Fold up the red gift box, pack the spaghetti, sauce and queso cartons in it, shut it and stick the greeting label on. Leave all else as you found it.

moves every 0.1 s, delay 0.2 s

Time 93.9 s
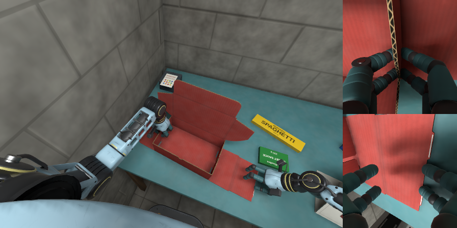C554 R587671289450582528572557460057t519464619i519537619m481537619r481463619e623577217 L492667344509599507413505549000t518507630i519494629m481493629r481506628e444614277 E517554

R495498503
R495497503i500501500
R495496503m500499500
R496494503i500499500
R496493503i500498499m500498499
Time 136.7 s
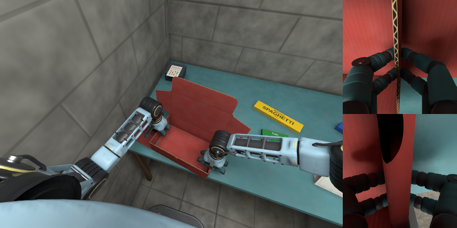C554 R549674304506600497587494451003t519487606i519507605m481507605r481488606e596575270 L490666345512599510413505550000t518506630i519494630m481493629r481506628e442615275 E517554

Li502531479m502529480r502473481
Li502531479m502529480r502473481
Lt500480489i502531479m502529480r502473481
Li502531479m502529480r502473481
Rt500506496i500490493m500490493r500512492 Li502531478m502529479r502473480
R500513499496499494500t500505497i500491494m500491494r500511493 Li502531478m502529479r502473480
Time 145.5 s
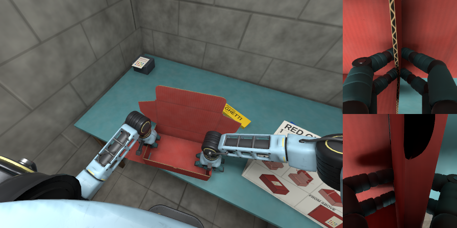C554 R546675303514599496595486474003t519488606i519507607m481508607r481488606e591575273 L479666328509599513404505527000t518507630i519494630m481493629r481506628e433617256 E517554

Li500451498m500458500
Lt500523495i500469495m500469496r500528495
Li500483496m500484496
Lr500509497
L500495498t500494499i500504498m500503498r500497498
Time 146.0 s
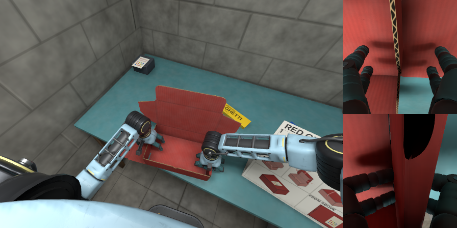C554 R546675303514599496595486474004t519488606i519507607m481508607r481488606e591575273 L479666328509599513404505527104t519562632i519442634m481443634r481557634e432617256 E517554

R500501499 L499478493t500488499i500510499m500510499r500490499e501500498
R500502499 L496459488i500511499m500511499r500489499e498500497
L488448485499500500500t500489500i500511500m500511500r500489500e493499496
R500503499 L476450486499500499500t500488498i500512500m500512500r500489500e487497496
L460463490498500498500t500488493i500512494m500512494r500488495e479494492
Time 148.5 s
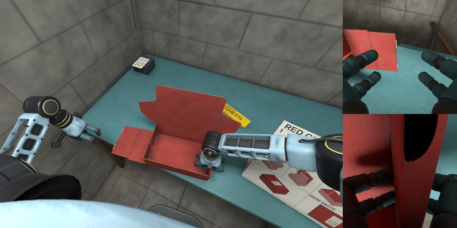C554 R547675303514599496595486474003t519488606i519508607m481508607r481488606e591575273 L419641322521598505406519529057t519536619i519463619m481463619r481537619e401599244 E517554

L488505539528518515500e490489495
L488501544532523519500e489487494
L490495547536529523500e489486493
L496487550540534528500e488484494
L504477553544541534500e487483497
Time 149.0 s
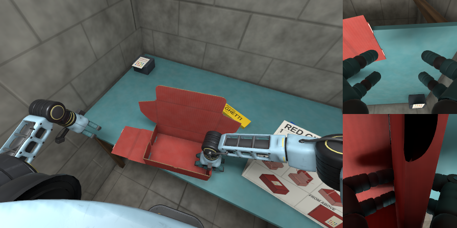C554 R547675303514599496595486474003t519488606i519508607m481508607r481488606e591575273 L414644336509594533414491550057t519536619i519463619m481463619r481537619e397595243 E517554

L518464554549548541500e487483502
L539454547552556547500e487483506
L565451530554564550500e487482509
L590458504553571550500
L604472474550576546500
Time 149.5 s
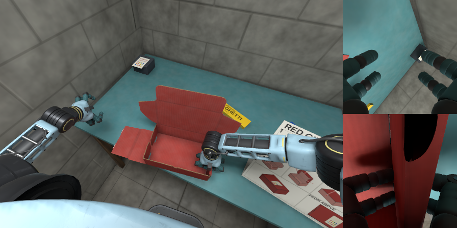C554 R547675303514599496595486474003t519488606i519508607m481508607r481488606e591575273 L417633360504560580473424559057t519536619i519463619m481463619r481537619e392588244 E517554

L598488453541575535500e489482516
L575502444525569520500e491484521
L544518443505562512500e492485525
L515532443487554513500e494486526
L490543444475546518500e495486526
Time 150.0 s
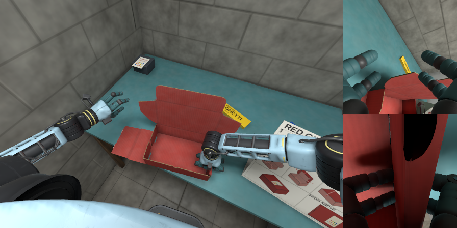C554 R547675303514599496595486474003t519488606i519508607m481508607r481488606e591575273 L455621353566523571550415481057t519536619i519463619m481463619r481537619e387581249 E517554

L470547446469538524500e496486524
L455545451467529529500e497488522
L447538458469522531500e497488520
L447529466472515530500e498489517
L452520474477510526500e498489515
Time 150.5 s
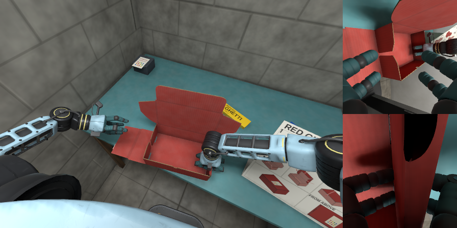C554 R547675303514599496595486474003t519488606i519508607m481508607r481488606e591575273 L452638329584553509553420472057t519536619i519463619m481463619r481537619e385576258 E517554

L462512481483507520500e499492512
L475506488489504514500e499494507
hold
hold
hold
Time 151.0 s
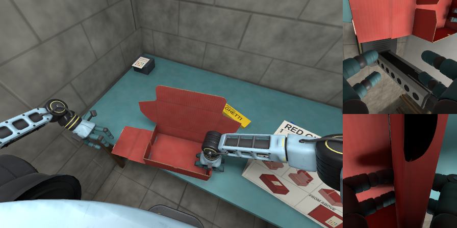C554 R547675303514599496595486474003t519488606i519508607m481508607r481488606e591575273 L434647317562575478574435485057t519536619i519463619m481463619r481537619e384572262 E517554

L500500499
hold
hold
L501512499
L501532499
L501550499
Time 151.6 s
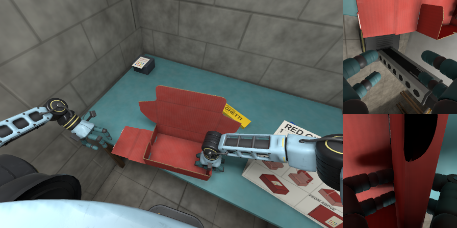C554 R547675303514599496595486474003t519488606i519508607m481508607r481488606e591575273 L432647317559577476576437486057t519536619i519463619m481463619r481537619e384572263 E517554

L501559500500499500500
L502553499
L503540499500500501500
Ri500487488r500513491 L503528498
L502521499
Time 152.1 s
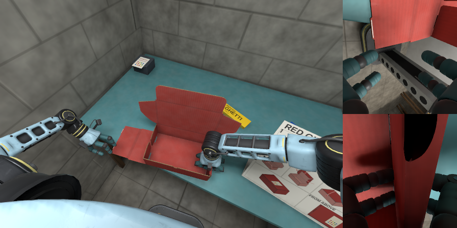C554 R547675303514599496595486474003t519488606i519508607m481508607r481488606e591575273 L432665317560576475576436487057t519536619i519463619m481463619r481537619e390583266 E517554

L502516499
L501509499
hold
hold
hold
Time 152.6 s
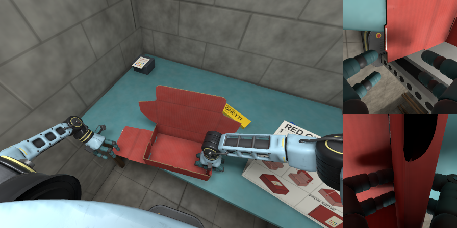C554 R547675303514599496595486474003t519488606i519507607m481508607r481488606e591575273 L433675317560576475576436487057t519536619i519463619m481463619r481537619e394590267 E517554

L513500496
L524499493500501500500
L524495492499506500500
L513489493497513501500
L502484496496519501500
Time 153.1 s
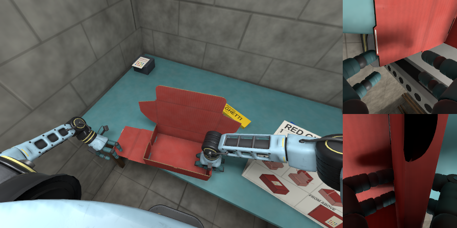C554 R547675303514599496595486474003t519488606i519507607m481508607r481488606e591575273 L439675315559577474576437485057t519536619i519463619m481463619r481537619e394590267 E517554

L497482497496522502500
L495484499495523502500
L495488501495523503500
L496492506494524504500
L499494513494523504500i500501500
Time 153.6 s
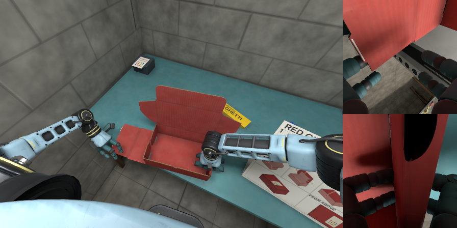C554 R547675303514599496595486474003t519488606i519507607m481508607r481488606e591575273 L438669314548576456572437469057t519536619i519463619m481463619r481537619e396589272 E517554

L504496526495517504500
L509497538496510504500
L513497545497503504500
L515496546497498504500
L514494535496491505500
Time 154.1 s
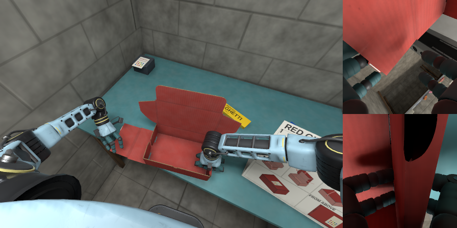C554 R547675303514599496595486474003t519488606i519507607m481508607r481488606e591575273 L438668322532574440565438457057t519536619i519463619m481463619r481537619e407593285 E517554

L513492523496485505500
L511491512496481505500
L510491507496480504500
L509490504496480502500
L510490503496481501500
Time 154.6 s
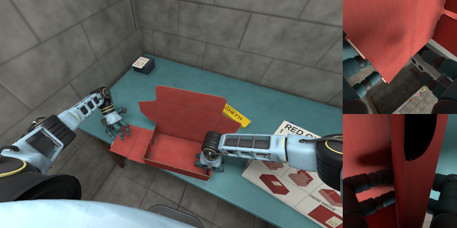C554 R546675303514599496595486474003t519488606i519507607m481508607r481488606e591575272 L443665334537572441575440473057t519536619i519463619m481463619r481537619e420593297 E517554

L512487502496483499500m500501500
L514484501496484498500m500502500e492505489
L517482500497484497500e489506486
L520481498498484497500m500503499
L522482497500485496500
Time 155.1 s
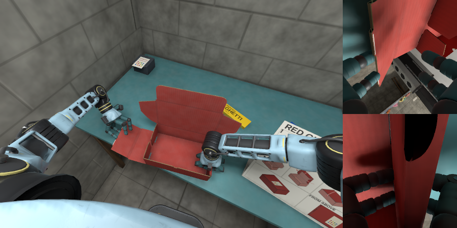C554 R547675303514599496595486473003t519488606i519507607m481508607r481488606e592575272 L447660336550570448580440496056t519536619i519463619m481462619r481537619e416593294 E517554

Rt500505497i500487487m500487486 L522484496501486496500
L517489497m500502500
hold
L505498499500498498500
hold
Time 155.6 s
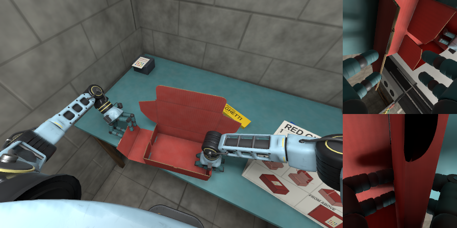C554 R547675303514599496595486473003t519488606i519507607m481508607r481488606e591575273 L454653336561568459577437511056t519536619i519464619m481464618r481537619e409595286 E517554

hold
hold
L499500496502504500500
L498500494504508500500m500501501
L497501493506511500500
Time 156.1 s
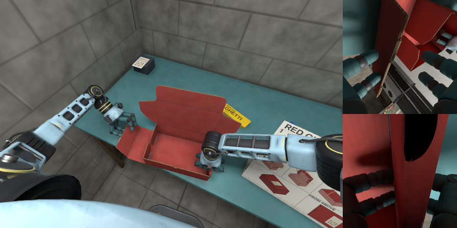C554 R547675303514599496595486473003t519488606i519507607m481508607r481488606e591575273 L455653336562567459576436511056t519536619i519464619m481464618r481537619e409595286 E517554

L498501493507512499500
L498502493508509499500
L499502492510505498500
L499503492512501498500m500501500
L499504492513500497500
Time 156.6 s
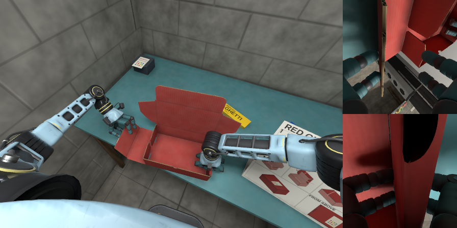C554 R546675303514599496595486474003t519488607i519507607m481508607r481488606e591575272 L453654333557571458576435493056t519536619i519464619m481464619r481537619e407594284 E517554

L499506490515497497500
L500504489517494497500
L505488487516493498500
L512471487512495498500e476484472
L524464487506497495500m500500499
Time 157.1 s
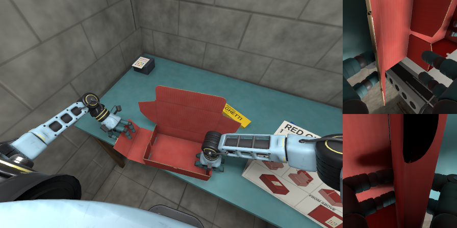C554 R547675303514599496595486474003t519488607i519507607m481508607r481488606e591575273 L453656330560576475574435483056t519536619i519464619m481464619r481537619e400593275 E517554

L534468487501499491500
L544474486498500489500
L549477486496500488500
L550484485496500488500
L543489488496500488500
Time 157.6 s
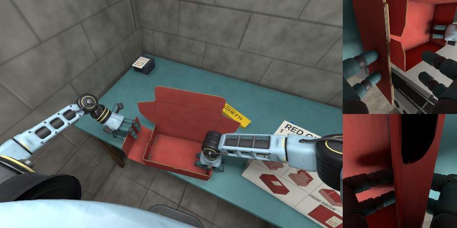C554 R547675303514599496595486474003t519488607i519507607m481508607r481489606e591575273 L465643325567572482569430481057t519536619i519463619m481463619r481537619e394589268 E517554

L512492496497500489500
L478492505498500491500
L454499511i500498501
L448508513499500497500
L449516513
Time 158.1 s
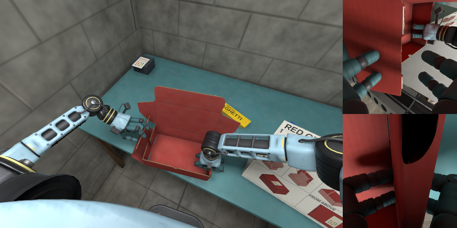C554 R546675303514599496595486474003t519487607i519507607m481508607r481489606e591575273 L472638324577560479558420485055t519536619i519465619m481464618r481537619e397593267 E517554

L450519513499500499500
L450520513
L449520513
L449520512500500500500i500501500
L451522512500500499500
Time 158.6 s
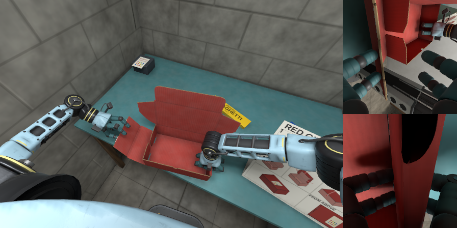C554 R547675303514599496595486474003t519487607i519507607m481508607r481489606e591575273 L451645329579557479556418486057t519536619i519463619m481464618r481537619e396591268 E517554

L462532509499500496500
L477540505498500492500
L490533501
L498519499
L500506498500501500500
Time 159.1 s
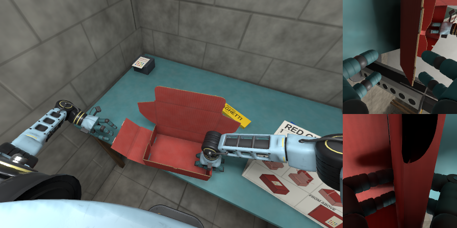C554 R547675303514599496595486474003t519488607i519507607m481508607r481489606e591575273 L435658333584550478549413488057t519536619i519463619m481464618r481537619e405595279 E517554

hold
L500500499
hold
hold
hold
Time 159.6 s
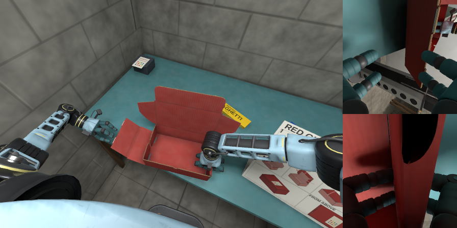C554 R547675303514599496595486474003t519488607i519507607m481508607r481489606e591575273 L434660333584550477548413487057t519536619i519463619m481464618r481537619e406595281 E517554

L508508494500499498500
L517514489499498497500
L528507486
L535492487500499498500
L540480488500500499500e489504471
L543476488
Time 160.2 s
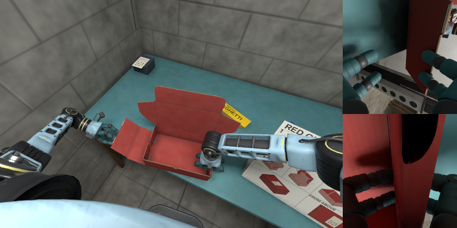C554 R547675303514599496595486474003t519488607i519507607m481508607r481489606e591575273 L439663331585548478546412489057t519536619i519463619m481464618r481537619e407598279 E517554

L547476487
L550478487
L553483486
L553488486500500500500
L550495486502500505500
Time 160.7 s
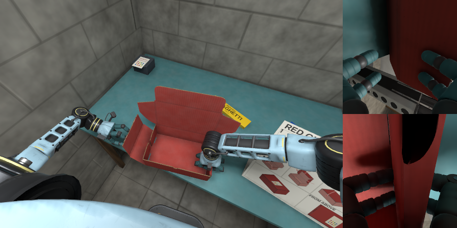C554 R547675303514599496595485474003t519488607i519507607m481508607r481489606e591575273 L457655326585548478546412489057t519536619i519463619m481464618r481536619e403599268 E517554

L545499487503500511500
L538501489505500517500
L532500491505500520500t500501501e498496505
L522500494506500520500
L514501496506499519500
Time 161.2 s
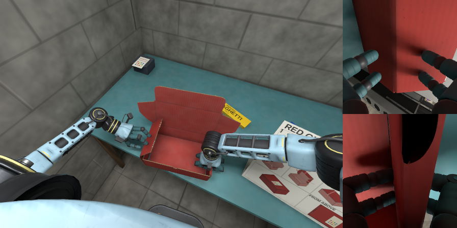C554 R546675303514599496595485474003t519487607i519507607m481508607r481489606e591575273 L476653321580557479555418487057t519536618i519463619m481464618r481537619e403599266 E517554

L508503498505500518500
L506504497504500517500
L505504498504500517500
L505505498505500518500
L505505498505500518500
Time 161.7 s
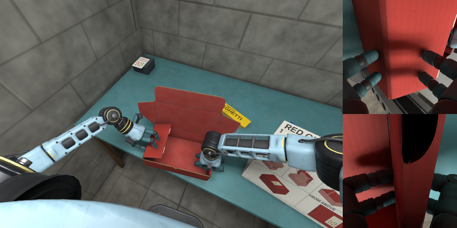C554 R547675303514599496595485474003t519488607i519507607m481508607r481489606e591575273 L482654320559579484577439481058t519537619i519463619m481464618r481537619e402597270 E517554

L505506498505500518500
L504507498504500518500t500499500
L503508499504500518500
L503509499504500518500
L503511499505501518500
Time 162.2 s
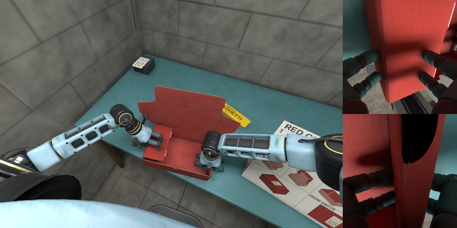C554 R546675303514599496595485474003t519487607i519507607m481508607r481489606e591575273 L483657319540591490588459478057t519537619i519463619m481464618r481537619e405598274 E517554

L502516499505500520500
L502521499506500521500
L502525499505500519500
L502525499504500515500
L501518499503500510500
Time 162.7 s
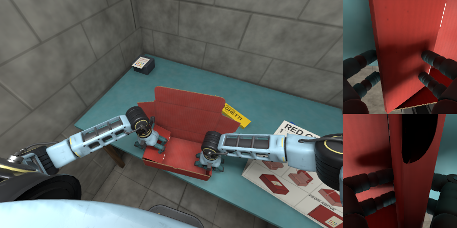C554 R546675303514599496595486474003t519487607i519507607m481508607r481489606e591575273 L483664319511599497596489476057t519536619i519463619m481464618r481537619e414603280 E517554

hold
Ri500488489r500512492 Lm500500501
hold
hold
L494503501i500507494m500508494r500492494
